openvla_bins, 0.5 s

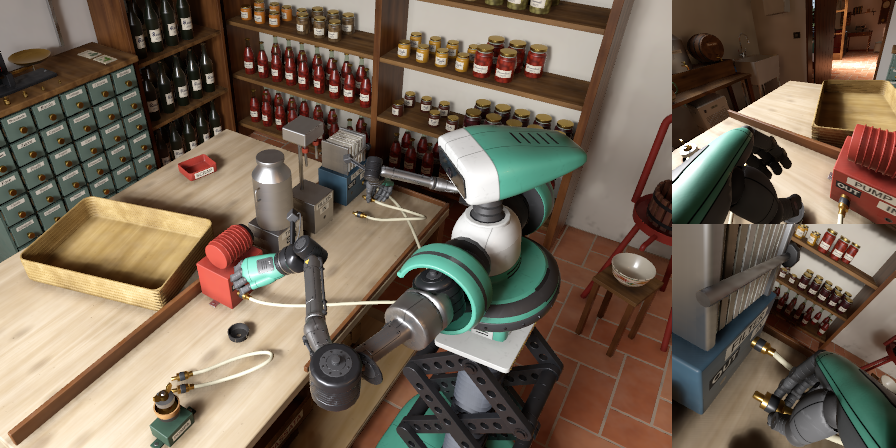R 125 -94 1980, -18 71 68, 53 -51 68, 13, tips 16 31 125, 21 60 127, 3 57 126, -12 55 122, -28 52 109. L -212 129 1419, -28 38 88, 94 -7 32, 32, tips 15 -23 125, 21 -70 125, 4 -70 125, -12 -70 122, -27 -73 109. Base. Camera 1192, 0 -79 -61

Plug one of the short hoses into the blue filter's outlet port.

114 124 135 129 125 129 0 128 128 128 128 128 128 128 128 128 128 128 128 128 128 128 128 128 128 128 128 128 85 128 128 128 128 128 128 128 128 128 128 128 128 128 128 128 128 128 128
